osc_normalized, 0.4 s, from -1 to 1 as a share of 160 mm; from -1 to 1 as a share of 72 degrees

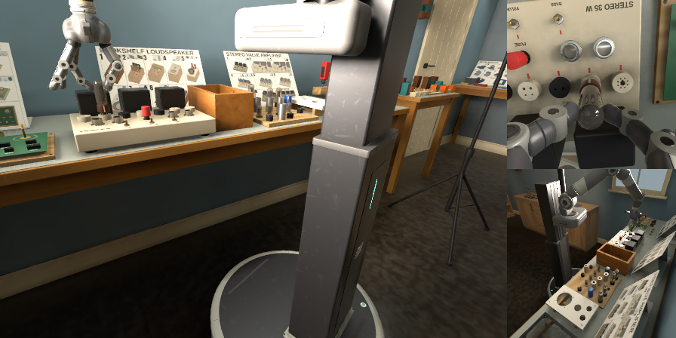R 578 292 987, 0 0 -100, 41 91 0, 23, tips 0 -26 175, 30 105 172, 0 21 178, -30 94 176. Base. Camera -289 625 1086, 57 -71 -41, -77 -64 4

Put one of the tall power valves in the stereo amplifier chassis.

[-0.001, 0.002, -0.085, 0.000, 0.000, 0.000, 0.89, 0.000, 0.000, 0.000, 0.000, 0.000, 0.000, 0.000, 0.000, 0.000, 0.000, 0.000, 0.000, 0.000, 0.000, 0.000]
